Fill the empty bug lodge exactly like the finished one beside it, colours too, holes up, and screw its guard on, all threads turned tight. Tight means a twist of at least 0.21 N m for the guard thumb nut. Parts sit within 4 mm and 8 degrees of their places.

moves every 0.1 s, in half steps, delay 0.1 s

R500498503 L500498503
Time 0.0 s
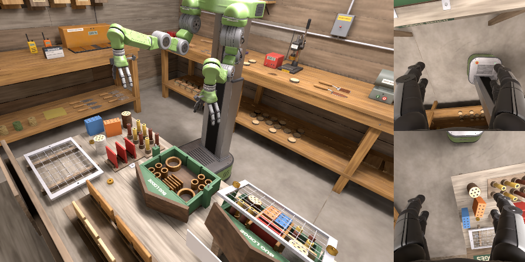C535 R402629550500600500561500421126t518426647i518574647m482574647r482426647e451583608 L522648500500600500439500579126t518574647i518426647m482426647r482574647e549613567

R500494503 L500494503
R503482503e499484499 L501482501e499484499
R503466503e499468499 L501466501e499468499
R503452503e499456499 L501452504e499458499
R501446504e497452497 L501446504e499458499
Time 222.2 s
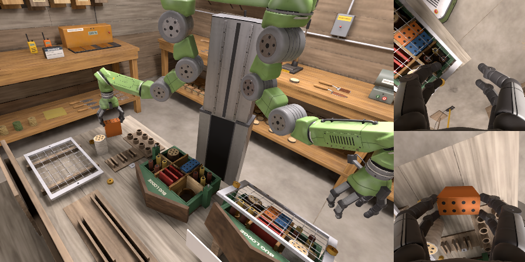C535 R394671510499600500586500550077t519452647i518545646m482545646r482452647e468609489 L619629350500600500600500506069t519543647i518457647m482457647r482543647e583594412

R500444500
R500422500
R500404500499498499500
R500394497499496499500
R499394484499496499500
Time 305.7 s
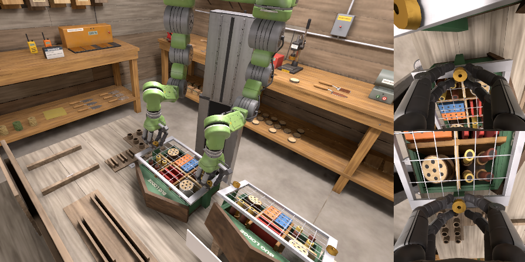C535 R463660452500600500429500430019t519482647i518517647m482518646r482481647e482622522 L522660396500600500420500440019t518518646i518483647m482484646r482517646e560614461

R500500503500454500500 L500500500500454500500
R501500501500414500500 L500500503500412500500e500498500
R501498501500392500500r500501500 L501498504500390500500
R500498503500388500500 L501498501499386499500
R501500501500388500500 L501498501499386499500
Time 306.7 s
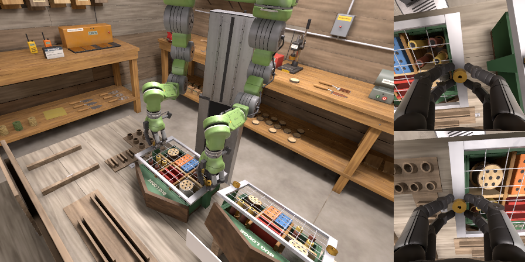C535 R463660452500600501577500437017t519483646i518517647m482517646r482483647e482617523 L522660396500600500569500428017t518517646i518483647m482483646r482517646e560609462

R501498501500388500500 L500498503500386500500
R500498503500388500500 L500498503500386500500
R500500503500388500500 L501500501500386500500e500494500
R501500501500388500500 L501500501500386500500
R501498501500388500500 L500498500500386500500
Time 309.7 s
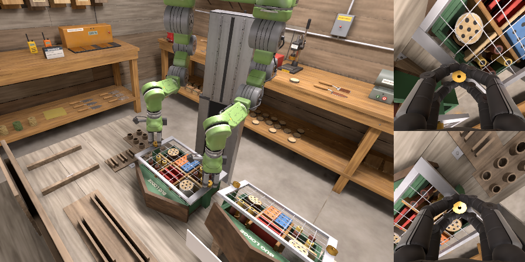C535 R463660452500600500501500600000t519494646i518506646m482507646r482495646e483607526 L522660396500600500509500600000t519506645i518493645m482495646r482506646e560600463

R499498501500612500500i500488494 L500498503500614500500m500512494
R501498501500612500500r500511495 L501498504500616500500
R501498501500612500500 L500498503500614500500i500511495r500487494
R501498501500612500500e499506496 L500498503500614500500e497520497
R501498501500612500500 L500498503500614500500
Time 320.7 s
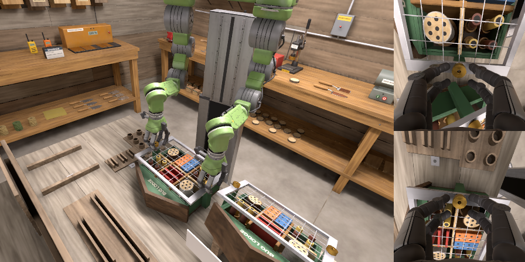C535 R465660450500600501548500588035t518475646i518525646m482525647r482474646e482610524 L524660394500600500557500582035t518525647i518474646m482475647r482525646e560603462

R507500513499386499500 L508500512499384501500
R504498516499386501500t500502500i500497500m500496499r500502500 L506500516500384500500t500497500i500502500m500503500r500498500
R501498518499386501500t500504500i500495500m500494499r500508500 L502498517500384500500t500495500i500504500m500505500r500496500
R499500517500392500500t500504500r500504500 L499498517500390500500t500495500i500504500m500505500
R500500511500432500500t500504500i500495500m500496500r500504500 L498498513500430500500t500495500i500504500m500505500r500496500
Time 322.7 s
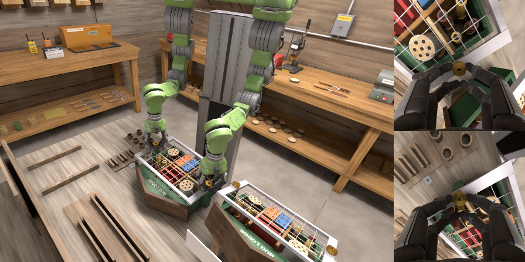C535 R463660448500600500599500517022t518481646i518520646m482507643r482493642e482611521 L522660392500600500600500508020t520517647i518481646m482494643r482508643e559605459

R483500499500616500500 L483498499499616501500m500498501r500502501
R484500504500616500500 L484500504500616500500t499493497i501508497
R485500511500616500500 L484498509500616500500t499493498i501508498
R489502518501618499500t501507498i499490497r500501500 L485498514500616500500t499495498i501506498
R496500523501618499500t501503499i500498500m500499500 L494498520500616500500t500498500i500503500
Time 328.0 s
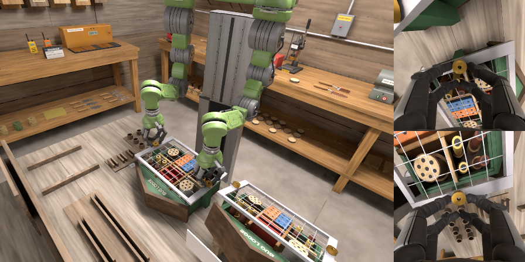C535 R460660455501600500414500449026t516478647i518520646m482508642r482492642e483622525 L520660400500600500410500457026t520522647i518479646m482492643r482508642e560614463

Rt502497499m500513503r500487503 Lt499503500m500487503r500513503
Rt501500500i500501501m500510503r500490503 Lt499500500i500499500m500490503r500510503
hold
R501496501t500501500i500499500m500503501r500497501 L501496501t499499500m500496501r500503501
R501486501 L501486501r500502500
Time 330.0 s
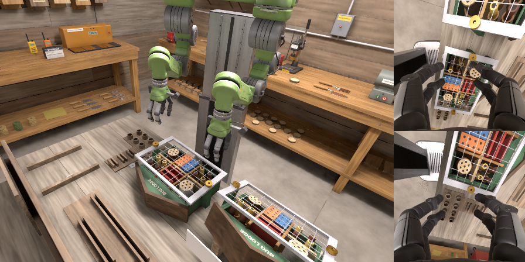C535 R468629462500600500458500409059t518462646i518538646m482538646r482462646e484595532 L527629407501600500450500414059t518538647i518463646m482463647r482538646e564594469

hold
hold
hold
hold
hold
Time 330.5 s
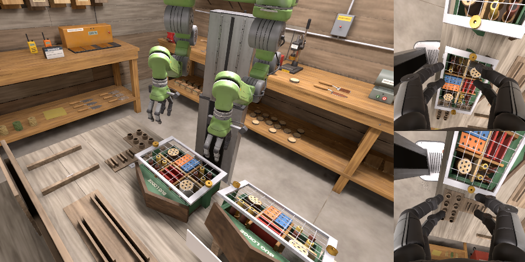C535 R468629462500600500458500409059t518462646i518538646m482538646r482462646e484595532 L527629407501600500450500414059t518538647i518463646m482463647r482538646e564594469

hold
hold
hold
hold
hold
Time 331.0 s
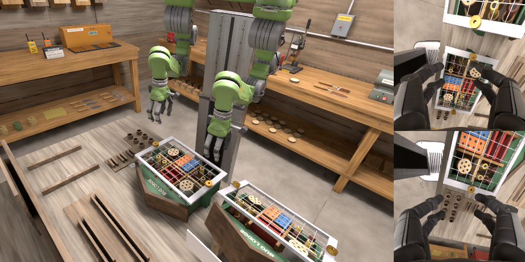C535 R468629462500600500458500409059t518462646i518538646m482538646r482462646e484595532 L527629407501600500450500414059t518538647i518462646m482463647r482538646e564594469

done
